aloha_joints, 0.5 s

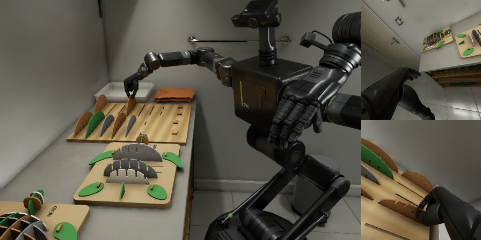R joints 84 103 -74 106 64 -59 47, 418 -605 889, 8 -5 -100, 81 -58 9, 0, tips 15 38 124, 17 54 125, 7 43 70, -10 40 62, -21 40 56. L joints 25 95 31 103 97 -98 16, 376 471 1110, 0 0 -100, -100 0 0, 96, tips 15 12 123, 21 -106 124, 4 -106 125, -13 -107 122, -28 -104 102. Torso joints 181. Base. Camera 818 863 1362, -39 -84 -38, -90 43 -1
[0.434, 1.660, 0.534, 1.799, 1.689, -1.704, 0.276, 1.00, 0.015, 0.012, 0.123, 0.021, -0.106, 0.124, 0.004, -0.106, 0.125, -0.013, -0.107, 0.122, -0.028, -0.104, 0.102, 1.474, 1.793, -1.293, 1.849, 1.118, -1.025, 0.828, 0.00, 0.015, 0.038, 0.124, 0.017, 0.054, 0.125, 0.007, 0.043, 0.070, -0.010, 0.040, 0.062, -0.021, 0.040, 0.056, 0.181, 0.000, 0.000, 0.000]

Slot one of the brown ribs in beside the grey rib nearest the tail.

[0.434, 1.660, 0.534, 1.799, 1.689, -1.703, 0.276, 1.00, 0.015, 0.012, 0.123, 0.021, -0.106, 0.124, 0.004, -0.106, 0.125, -0.013, -0.107, 0.122, -0.028, -0.104, 0.102, 1.542, 1.708, -1.071, 1.886, 1.235, -1.278, 0.687, 0.00, 0.015, 0.043, 0.124, 0.018, 0.049, 0.124, 0.007, 0.043, 0.069, -0.010, 0.040, 0.061, -0.021, 0.041, 0.055, 0.181, 0.000, 0.000, 0.000]
